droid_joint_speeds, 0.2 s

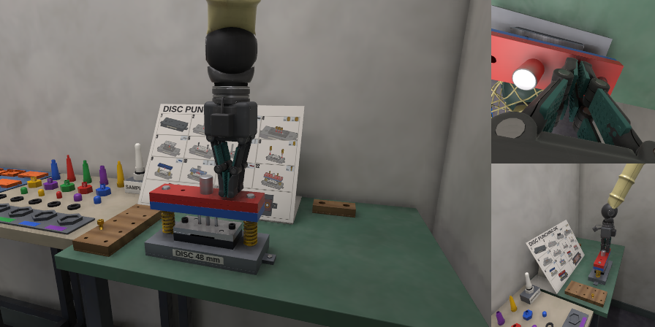R joints 153 19 -9 130 -31 -24 27, 541 -358 942, -1 1 -100, -25 -97 -1, 3. Torso joints 635. Base. Camera 21 -428 1114, 97 8 -24, 8 -100 0

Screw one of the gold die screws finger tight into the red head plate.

[-0.07, -0.35, -0.19, -0.02, 1.05, 0.11, 1.23, 1.00, 0.000, 0.000, 0.000, 0.00]
